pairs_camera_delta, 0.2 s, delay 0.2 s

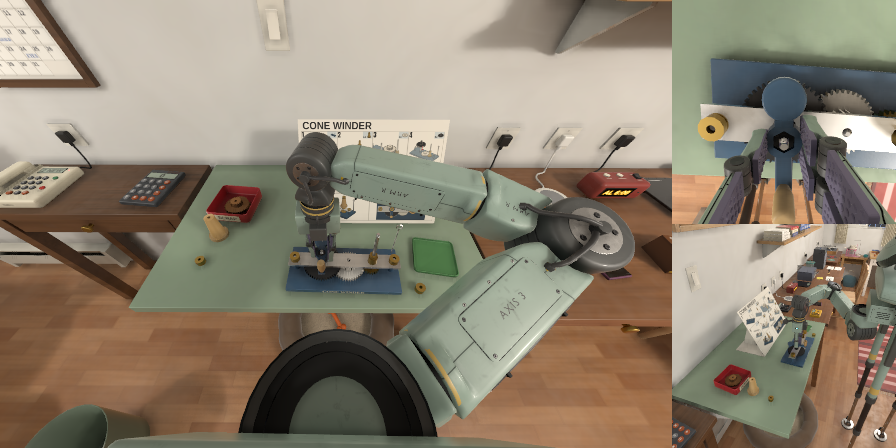R -34 63 537, 0 65 76, 100 -3 2, 27. Base. Head 1 49. Camera 542, 0 -66 -75

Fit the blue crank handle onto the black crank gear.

position x=+0 y=+1 z=+1 rotation rx=+0.0 ry=+0.1 rz=+0.0 grip=-8 | head pan=-0.1 tilt=+0.0
